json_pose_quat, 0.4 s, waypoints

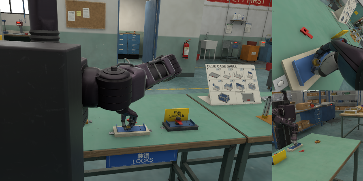R 471 -186 31, 0 -1 -100, 72 -70 0, 25, tips 9 20 104, 19 56 105, 7 59 105, -9 36 47, -18 35 42. Base. Camera -447 -227 504, 95 1 -30, 3 -100 5
{"arm": {"position": [0.471, -0.186, 0.031], "rotation": [0.003, 0.922, 0.388, -0.003], "gripper": 0.025, "thumb": [0.009, 0.020, 0.104], "index": [0.019, 0.056, 0.105], "middle": [0.007, 0.059, 0.105], "ring": [-0.009, 0.036, 0.047], "little": [-0.018, 0.035, 0.042]}, "base": [0.000, 0.000, 0.000]}

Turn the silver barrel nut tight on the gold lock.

{"arm": {"position": [0.470, -0.186, 0.030], "rotation": [0.001, 0.923, 0.386, -0.002], "gripper": 0.047, "thumb": [0.013, 0.009, 0.104], "index": [0.020, 0.069, 0.105], "middle": [0.005, 0.069, 0.105], "ring": [-0.009, 0.035, 0.051], "little": [-0.018, 0.034, 0.046]}}
